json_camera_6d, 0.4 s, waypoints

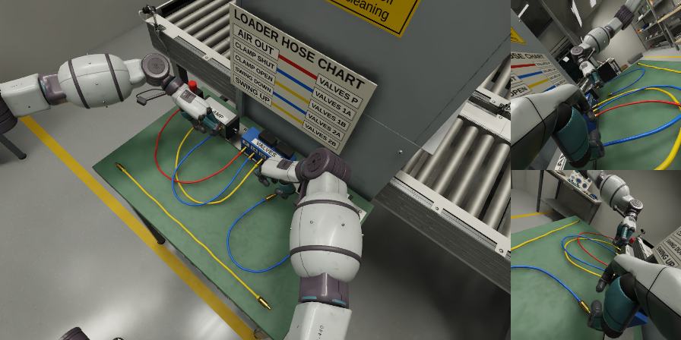R 53 57 916, -6 50 86, -77 -58 28, 8, tips 24 38 133, 26 79 135, 9 54 93. L -154 -124 1000, 32 61 73, -79 -26 56, 8, tips 24 -38 133, 26 -79 135, 8 -54 93. Base. Camera 1746, 6 -50 -86
{"right": {"position": [0.053, 0.057, 0.916], "rotation": [-0.640, 0.645, -0.417, -0.766, -0.578, 0.282], "gripper": 0.008, "thumb": [0.024, 0.038, 0.133], "index": [0.026, 0.079, 0.135], "middle": [0.009, 0.054, 0.093]}, "left": {"position": [-0.154, -0.124, 1.000], "rotation": [-0.530, 0.751, -0.394, -0.786, -0.260, 0.562], "gripper": 0.008, "thumb": [0.024, -0.038, 0.133], "index": [0.026, -0.079, 0.135], "middle": [0.008, -0.054, 0.093]}, "base": [0.000, 0.000, 0.000]}

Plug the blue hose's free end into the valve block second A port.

{"right": {"position": [0.033, 0.090, 0.954], "rotation": [-0.911, 0.328, -0.249, -0.408, -0.801, 0.437], "gripper": 0.008, "thumb": [0.023, 0.037, 0.133], "index": [0.026, 0.079, 0.135], "middle": [0.009, 0.054, 0.093]}, "left": {"position": [-0.154, -0.124, 0.999], "rotation": [-0.530, 0.751, -0.394, -0.786, -0.260, 0.561], "gripper": 0.008, "thumb": [0.024, -0.037, 0.133], "index": [0.026, -0.079, 0.135], "middle": [0.008, -0.054, 0.093]}, "base": [0.000, 0.000, 0.000]}
